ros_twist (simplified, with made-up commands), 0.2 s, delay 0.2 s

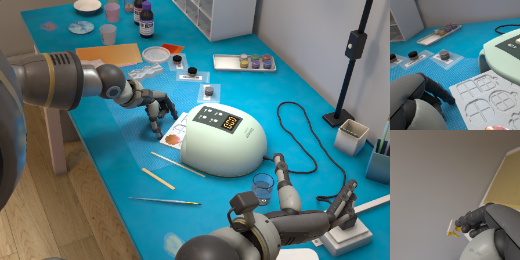R 532 -78 340, 51 85 13, 85 -48 -24, 81, tips 13 -10 103, 18 89 104, 3 90 105, -11 90 102, -24 88 86. L 469 443 12, 35 -30 -89, -66 -75 0, 45, tips 13 0 105, 12 -79 106, 5 -36 62, -9 -34 56, -18 -33 50. Camera 222 -511 824, 24 73 -64, 96 -27 6

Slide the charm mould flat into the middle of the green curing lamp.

right_twist: {linear: {x: 0.000, y: 0.000, z: 0.000}, angular: {x: 0.00, y: 0.00, z: 0.00}}
right_gripper: {position: 0.081}
right_thumb: {thumb_x: 0.000, thumb_y: 0.000, thumb_z: 0.000}
right_index: {index_x: 0.000, index_y: 0.000, index_z: 0.000}
right_middle: {middle_x: 0.000, middle_y: 0.000, middle_z: 0.000}
right_ring: {ring_x: 0.000, ring_y: 0.000, ring_z: 0.000}
right_little: {little_x: 0.000, little_y: 0.000, little_z: 0.000}
left_twist: {linear: {x: 0.020, y: -0.019, z: 0.000}, angular: {x: -0.03, y: -0.04, z: 0.00}}
left_gripper: {position: 0.031}
left_thumb: {thumb_x: -0.004, thumb_y: 0.122, thumb_z: -0.001}
left_index: {index_x: -0.002, index_y: -0.113, index_z: -0.006}
left_middle: {middle_x: 0.000, middle_y: 0.000, middle_z: 0.017}
left_ring: {ring_x: 0.000, ring_y: 0.000, ring_z: 0.017}
left_little: {little_x: -0.001, little_y: 0.000, little_z: 0.008}
